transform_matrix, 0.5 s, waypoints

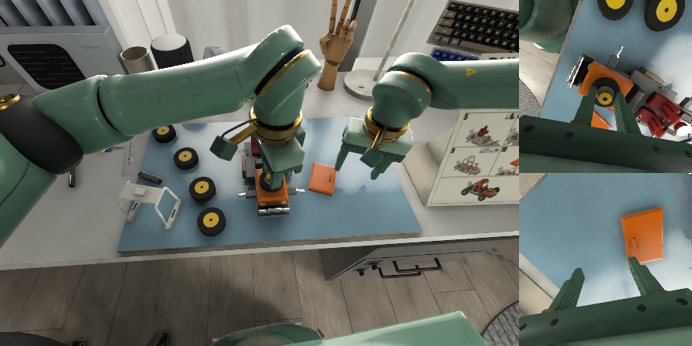R 460 -274 47, 0 0 -100, 45 89 0, 69. L 440 -72 103, 0 0 -100, 98 18 0, 28. Base. Head -9 56. Camera 212 -12 458, 55 -9 -83, -16 -99 0
right matrix: -0.894 0.449 -0.004 0.460 0.449 0.894 -0.002 -0.274 0.003 -0.003 -1.000 0.047; gripper: 0.069
left matrix: -0.185 0.983 0.002 0.440 0.983 0.185 -0.002 -0.072 -0.003 0.001 -1.000 0.103; gripper: 0.028
base: 0.000 0.000 0.000
head: -0.163 0.977

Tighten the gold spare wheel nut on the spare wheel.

left matrix: -0.144 0.990 0.000 0.440 0.990 0.144 -0.002 -0.073 -0.002 0.000 -1.000 0.104; gripper: 0.017
